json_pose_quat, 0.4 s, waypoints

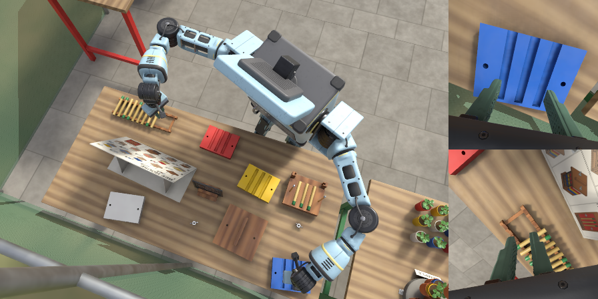R 422 -399 218, -1 0 -100, 100 0 -1, 20. L 525 520 80, 1 0 -100, -61 79 -1, 62. Base. Camera 650 298 1540, -22 -25 -94, -70 72 -3
{"right": {"position": [0.422, -0.399, 0.218], "rotation": [0.002, -0.706, -0.709, 0.004], "gripper": 0.020}, "left": {"position": [0.525, 0.520, 0.080], "rotation": [0.002, -0.323, 0.946, -0.003], "gripper": 0.062}, "base": [0.000, 0.000, 0.000]}

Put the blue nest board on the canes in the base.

{"right": {"position": [0.417, -0.398, 0.220], "rotation": [0.000, -0.706, -0.709, 0.003]}, "left": {"position": [0.521, 0.521, 0.082], "rotation": [0.005, -0.323, 0.946, -0.004]}, "base": [-0.003, 0.000, 0.000]}
